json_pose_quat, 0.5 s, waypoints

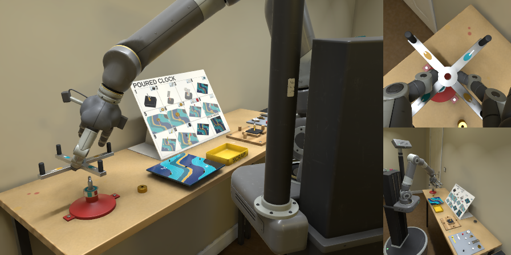R 240 553 995, 9 48 -87, 98 -19 0, 30, tips 0 -27 175, 30 124 157, 0 26 178, -30 124 157. Base. Camera -596 473 1315, 92 -24 -30, -26 -97 -2
{"arm": {"position": [0.240, 0.553, 0.995], "rotation": [0.162, -0.747, -0.614, -0.195], "gripper": 0.030, "thumb": [0.000, -0.027, 0.175], "index": [0.030, 0.124, 0.157], "middle": [0.000, 0.026, 0.178], "ring": [-0.030, 0.124, 0.157]}, "base": [0.000, 0.000, 0.000]}

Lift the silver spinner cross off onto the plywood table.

{"arm": {"position": [0.289, 0.605, 0.978], "rotation": [0.125, -0.842, -0.477, -0.220], "gripper": 0.015, "thumb": [0.000, -0.010, 0.169], "index": [0.030, 0.126, 0.156], "middle": [0.000, -0.003, 0.167], "ring": [-0.030, 0.125, 0.158]}}
